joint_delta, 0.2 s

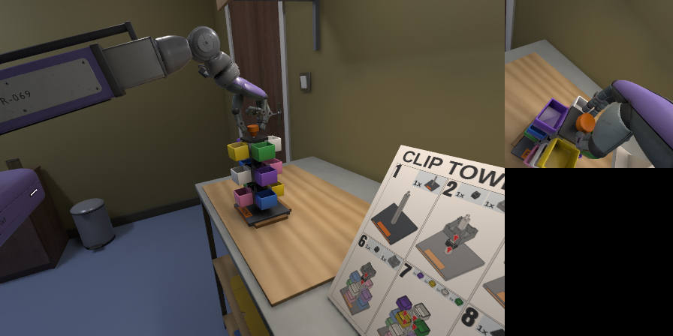R joints 0 102 73 0 -66 -1, 700 18 272, -2 0 -100, 100 2 -2, 34, tips 15 23 122, 24 72 123, 6 72 124, -8 29 73, -18 32 65. Torso joints 702. Base. Camera 451 -603 395, 33 88 -34, 92 -39 -10

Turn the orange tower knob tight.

R560494529738424095498t500501500i500498500m500498499r499502503l500500504 B500500500
